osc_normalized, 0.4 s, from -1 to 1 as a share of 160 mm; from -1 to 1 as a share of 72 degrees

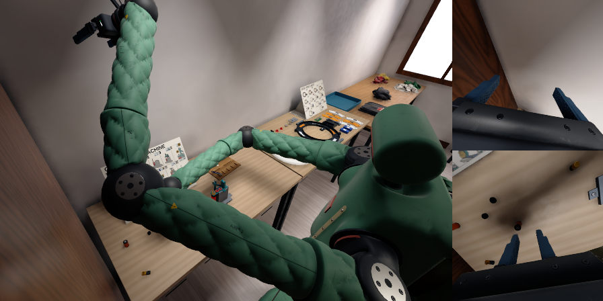R 728 128 99, 1 0 -100, -52 -85 0, 35. L 1008 79 788, 87 18 -47, 7 -97 -24, 110. Base. Camera 297 570 950, 33 -73 -60, -89 -46 6

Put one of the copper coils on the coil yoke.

[0.066, 0.138, -0.224, -0.002, 0.011, 0.015, 0.36, -0.002, 0.001, 0.001, 0.000, 0.000, 0.000, -1.00, 0.000, 0.000, 0.000]
